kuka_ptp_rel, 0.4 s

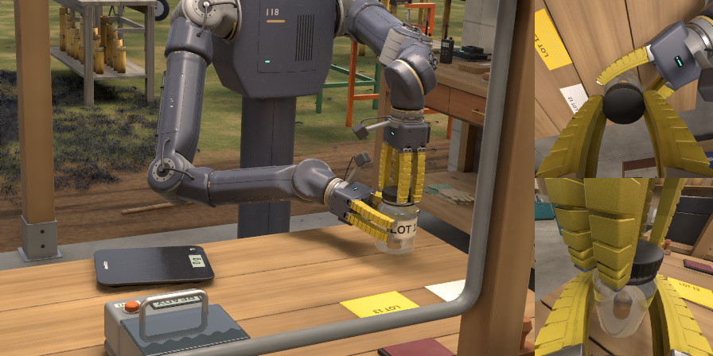R joints 32 23 -42 94 9 -33 -135, 762 -81 84, 90 41 -17, 41 -91 0, 74. L joints 85 -13 -77 27 -142 112 84, 747 -87 146, 0 0 -100, -99 15 0, 59. Camera 2133 -1119 693, -85 45 -29, 45 89 4

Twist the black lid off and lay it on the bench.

R: GRIP(56.7)
L: PTP_REL {A1 -0.28, A2 -0.15, A3 1.44, A4 -0.05, A5 -2.08, A6 0.67, A7 42.38}
L: GRIP(45.9)
